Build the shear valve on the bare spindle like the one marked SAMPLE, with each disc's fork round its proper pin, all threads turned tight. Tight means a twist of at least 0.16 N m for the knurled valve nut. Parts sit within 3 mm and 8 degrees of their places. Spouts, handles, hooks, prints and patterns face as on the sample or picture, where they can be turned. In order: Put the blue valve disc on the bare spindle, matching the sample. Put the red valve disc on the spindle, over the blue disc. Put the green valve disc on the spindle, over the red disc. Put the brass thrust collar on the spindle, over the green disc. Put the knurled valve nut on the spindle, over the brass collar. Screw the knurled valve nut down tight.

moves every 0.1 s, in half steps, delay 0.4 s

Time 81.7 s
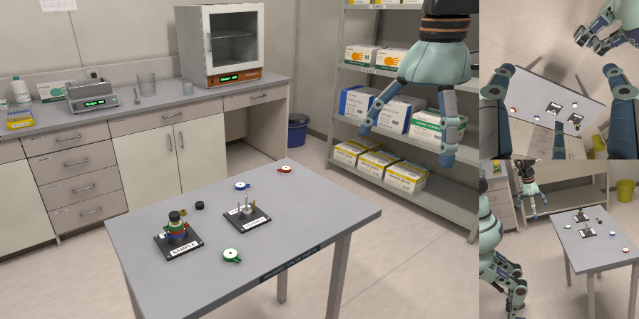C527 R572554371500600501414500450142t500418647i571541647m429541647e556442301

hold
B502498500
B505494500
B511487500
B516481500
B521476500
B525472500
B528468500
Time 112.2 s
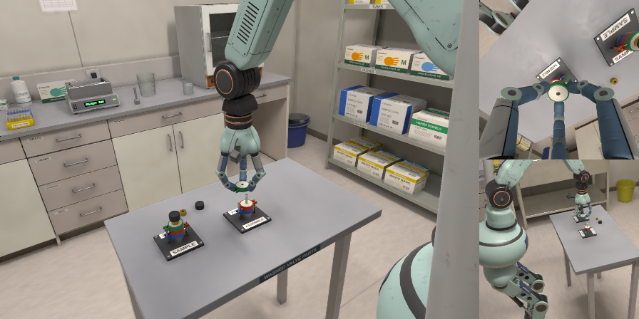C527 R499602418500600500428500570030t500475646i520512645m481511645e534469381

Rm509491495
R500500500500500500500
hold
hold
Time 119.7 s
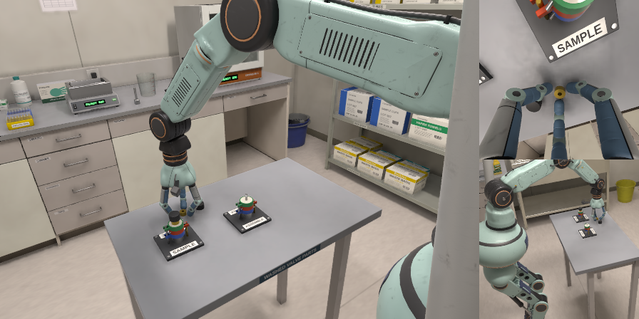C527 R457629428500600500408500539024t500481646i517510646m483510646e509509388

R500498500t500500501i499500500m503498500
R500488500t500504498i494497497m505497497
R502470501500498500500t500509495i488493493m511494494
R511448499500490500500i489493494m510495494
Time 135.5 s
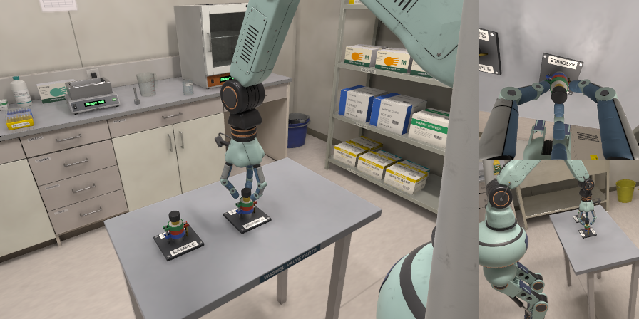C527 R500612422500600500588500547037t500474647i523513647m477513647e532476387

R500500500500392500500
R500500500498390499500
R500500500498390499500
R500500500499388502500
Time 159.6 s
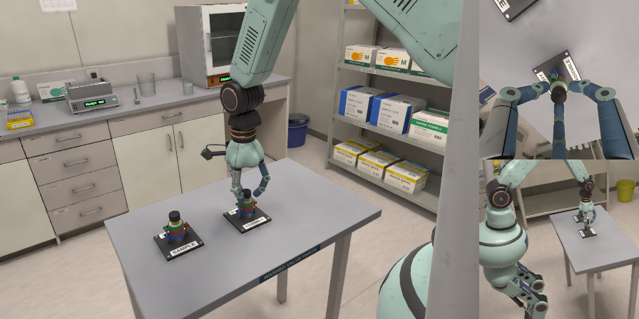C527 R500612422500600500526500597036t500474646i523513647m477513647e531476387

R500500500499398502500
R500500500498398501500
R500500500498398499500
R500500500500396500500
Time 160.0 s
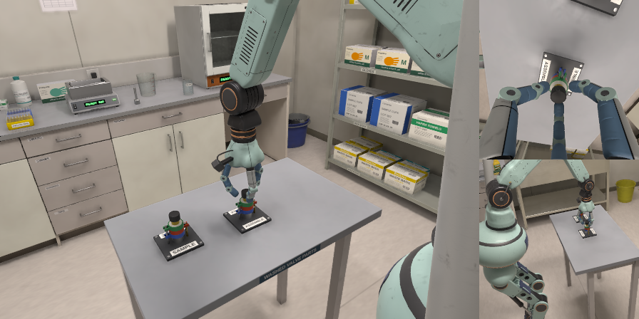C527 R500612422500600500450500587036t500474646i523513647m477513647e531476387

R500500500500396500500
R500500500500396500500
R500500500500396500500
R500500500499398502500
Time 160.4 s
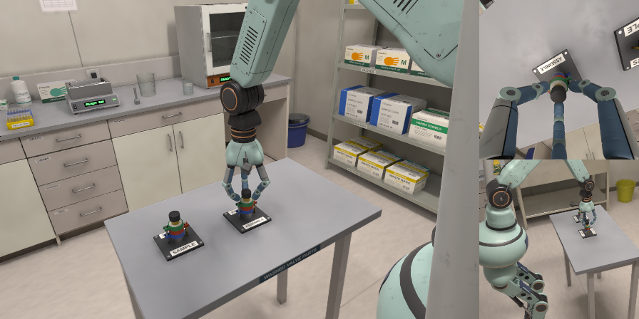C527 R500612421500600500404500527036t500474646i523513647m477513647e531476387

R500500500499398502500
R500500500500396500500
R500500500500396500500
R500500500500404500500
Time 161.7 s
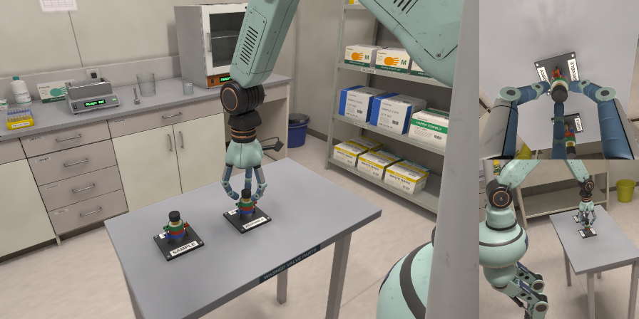C527 R500612422500600500479500402035t500475646i522513647m478513647e531476387

R500500500500508500500i496497500m504498500
R500502500500516500500t500502499i496498498m504497498
R500502500500550500500t500506497i491495495m508495495
R500500500500582500500t500509495i487493493m512493493
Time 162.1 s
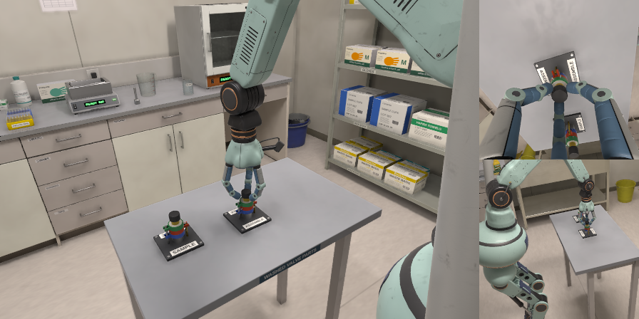C527 R500612422500600500475500403025t500481646i518511647m482510647e531476387

R500500500501596498500t500510495i487493493m512493493
R500500500501598498500t500511495i485492492m513492493
R500498500500600500500t500512494i484491491m515491491
R500498500500600500500t500513494i483491491m516491491
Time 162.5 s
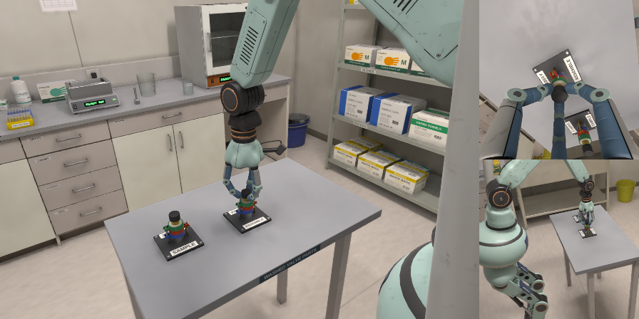C527 R500613422500600500442500419020t500482646i516509646m485509646e531476387

R498500499500598500500
R498498499502598501500
R500498500502598501500
R498498499500598500500
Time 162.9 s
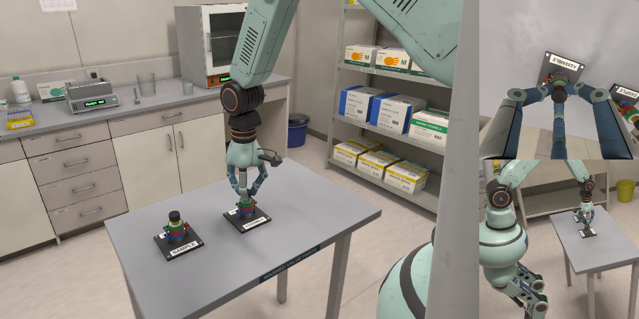C527 R500613422500600500402500480019t500482646i516509646m485508645e531477387

R498498499500598500500
R498498499500600500500t500514493i485490491m516492491
R498498499500598500500
R498498499500600500500
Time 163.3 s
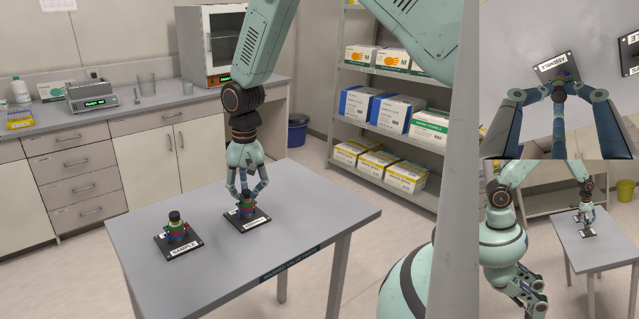C527 R500613422500600500410500544019t500482646i515509646m485508645e531476387

R498498499501598498500
R498498499501598498500
R498498499502584501500
R498498501502572501500i483493491m514489491
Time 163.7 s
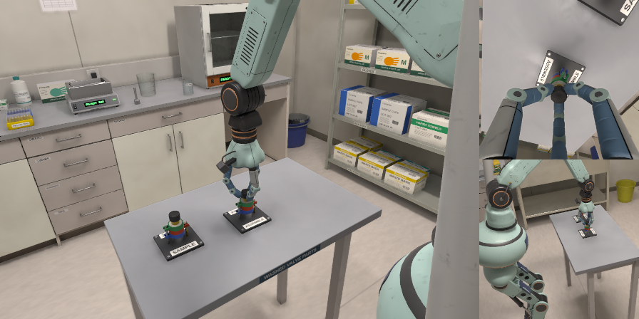C527 R500613422500600500472500596019t500482646i516508646m485509646e531477387

R498498501500556500500i482495491m513486491
R498498501500544500500
R498498501502524501500i480497491m512485491
R498498501502508501500
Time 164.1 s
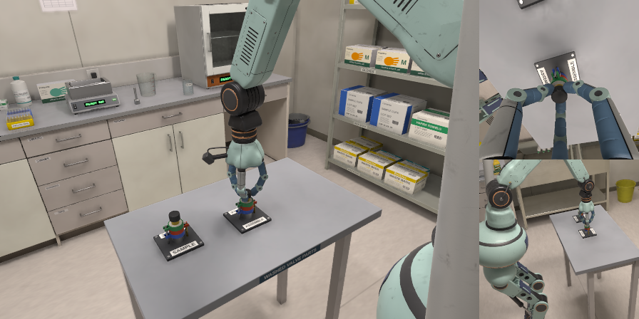C527 R500613421500600500536500593019t500483646i518505646m487511646e531477387

hold
Ri480497491m511484491
R498498501500502500500t500516492i477495488m514482488
R498498501500508500500t500521488i471492482m520479483
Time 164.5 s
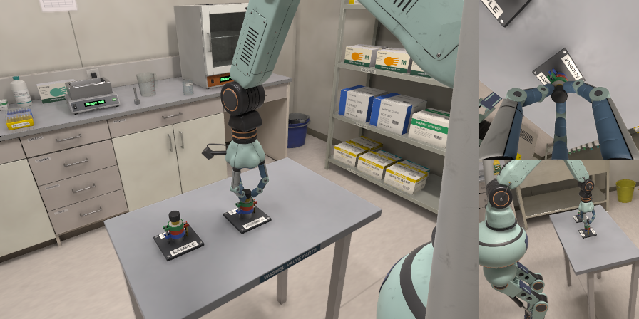C527 R500613421500600500554500584019t500483645i517506646m487511645e531476387

R498498501500514500500i470491481m521478481
R498498501500518500500t500521487
R498498501500522500500
R498498501500522500500i470492481
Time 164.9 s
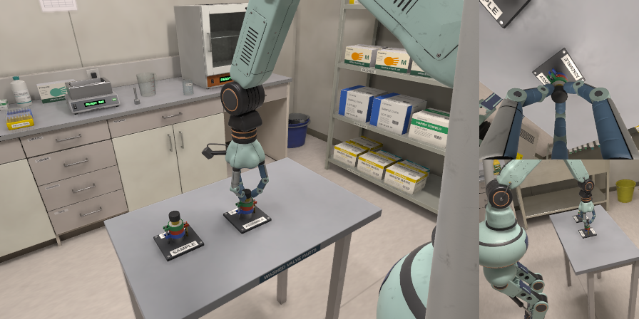C527 R500613421500600500556500583018t500483645i517507646m487510645e531477387

R498498501500522500500t500521488m521477482
R498498501502522501500
R498498501502522501500
R498498501500522500500
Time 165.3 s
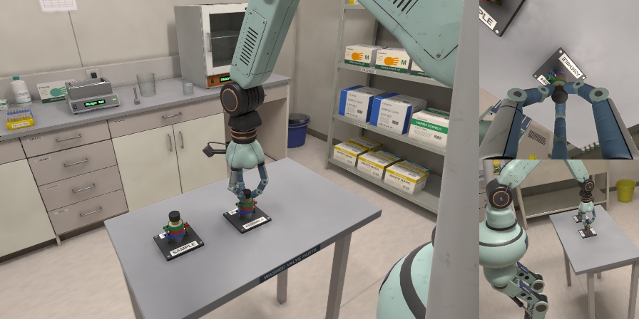C527 R500613421500600500566500575018t500484645i517507645m487510645e531477387

R497498503500520500500i469493481m520476481
R499498502500520500500
R499498502499516502500
R498498501500510500500
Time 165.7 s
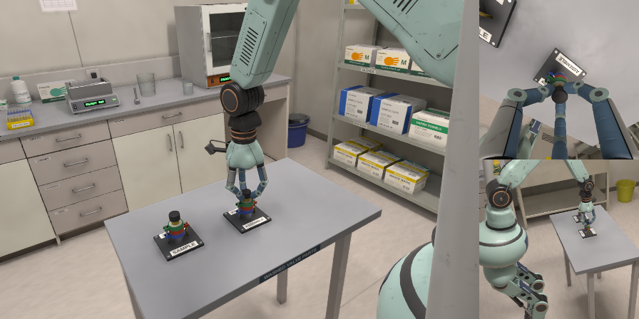C527 R500613421500600500577500563018t500484645i517507645m487510645e531477387

hold
Ri468494481m520475481
hold
R499498502499502502500
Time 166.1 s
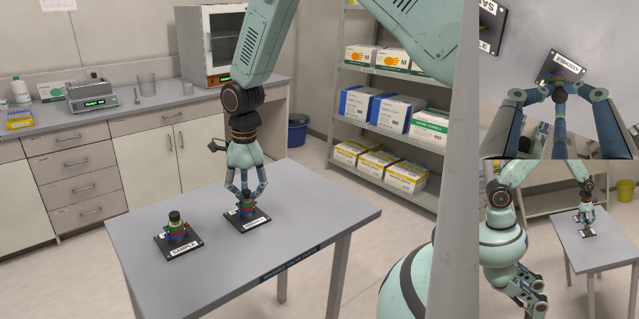C527 R500613421500600500585500553018t500484645i516507645m487510645e531477387

R499498502499510502500
R499498502502516501500t501521488i468495481m519474481
R498498501502520501500
R498498501500522500500
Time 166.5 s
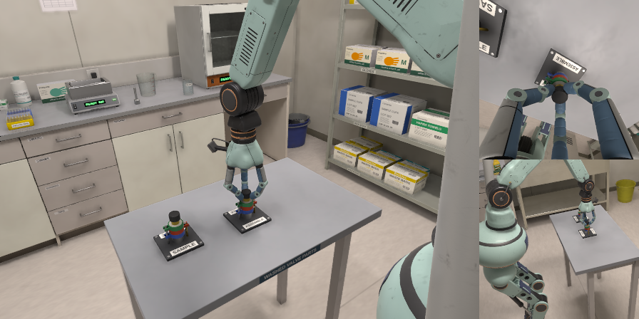C527 R500613421500600500585500553018t500484645i516507645m487510645e531477387

R499498502500522500500
R499498502500522500500
R499498502500524500500t501521488i468496481m519473480
R499498502500524500500
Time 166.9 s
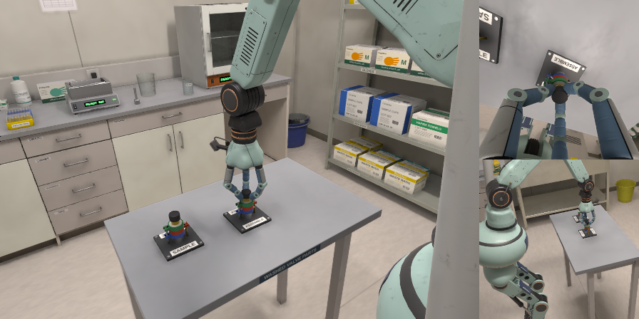C527 R500613421500600500591500541018t500484645i516507645m487510645e531477387

R499498502500520500500
R499498502500518500500
hold
Rt501521488i467497481m519472480
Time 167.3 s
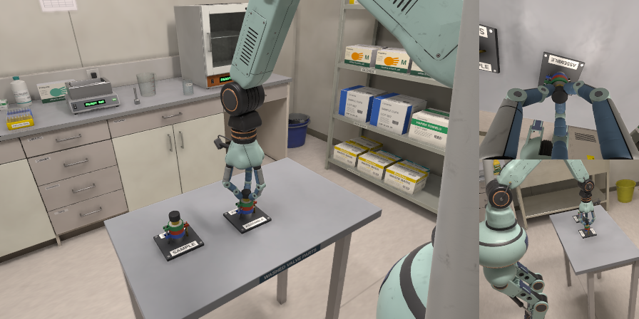C527 R500613421500600500597500526018t500484645i516507645m487510645e531477387

hold
hold
R499498502500498500500t501511495i482497492m511484491
R499498502500492500500t500501500i500499500m501500500
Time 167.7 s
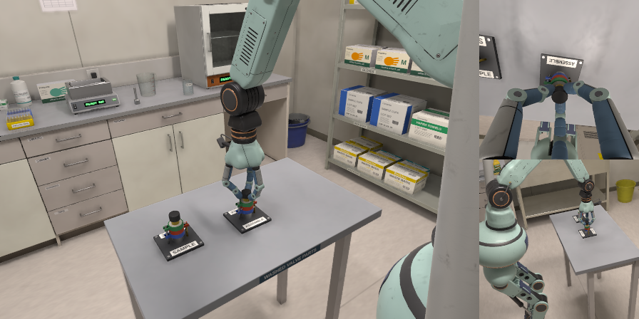C527 R500613421500600500598500519018t500484645i516507645m487510645e531477387

R499496502t500498500i502501500m498501500
R499494502500498500500t500496500i503503500m496501500
R499488502500498500500t500489500i508507500m489503500
R500476500t500482501i512510501m483506500
R501460498t500486501m485506500
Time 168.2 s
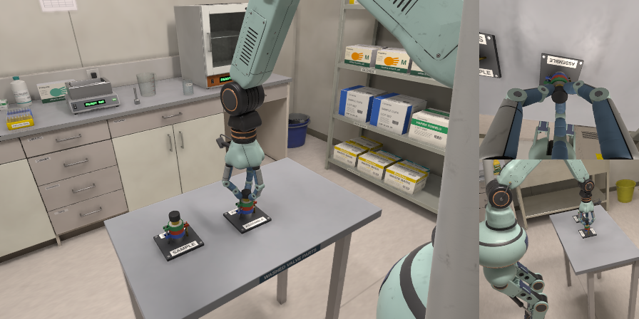C527 R500613421500600500597500523020t500483646i518506646m486512646e531477387

R500444500m491504500
R500432500m498501500
R500428500
R500432500
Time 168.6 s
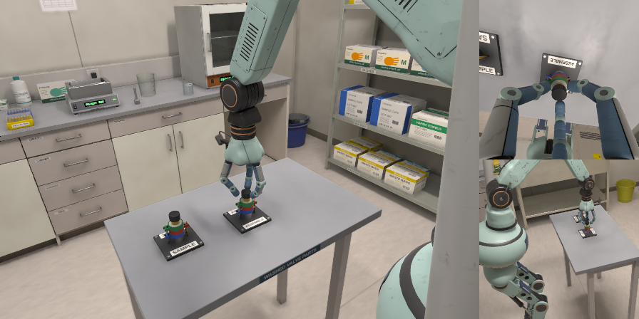C527 R500610422500600500597500524038t500472646i524512646m477515646e532475386

R500440500
R500456500
R500472500
hold
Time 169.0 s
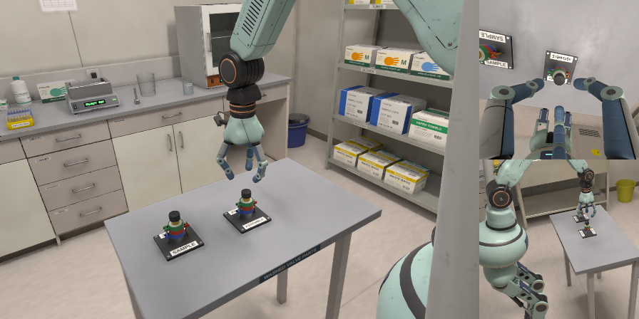C527 R500594422500600500597500524055t500465647i530517647m469518646e539464379

hold
R500500500
hold
hold
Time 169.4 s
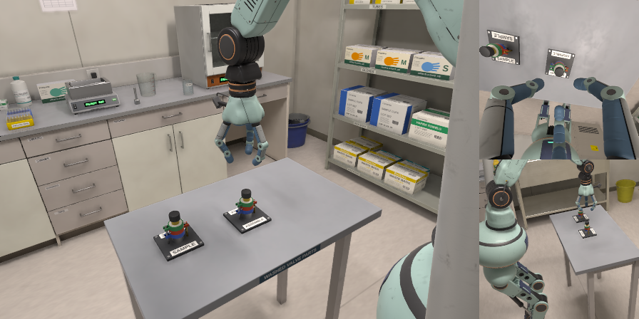C527 R500585421500600500597500524054t500465647i530517647m470518646e541461376

hold
hold
hold
hold
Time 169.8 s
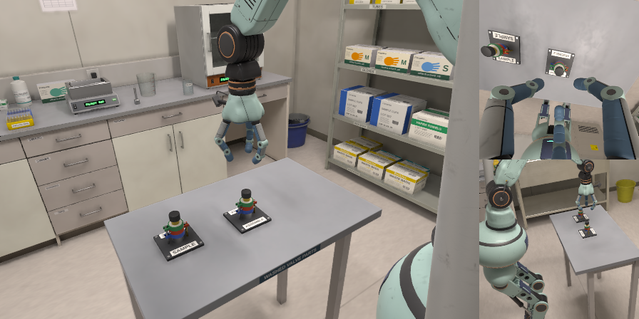C527 R500585421500600500597500524054t500465647i530517647m470518646e541461376

hold
hold
hold
hold
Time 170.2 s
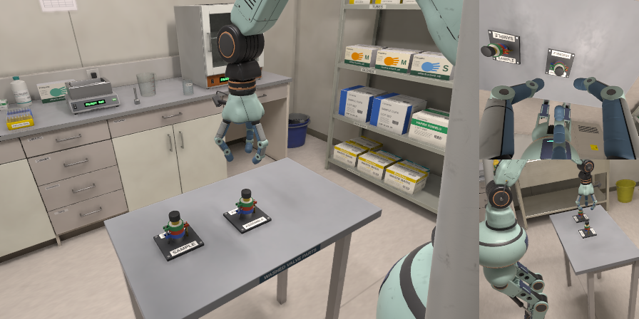C527 R500585421500600500597500524054t500465647i530517647m470518646e541461376

done
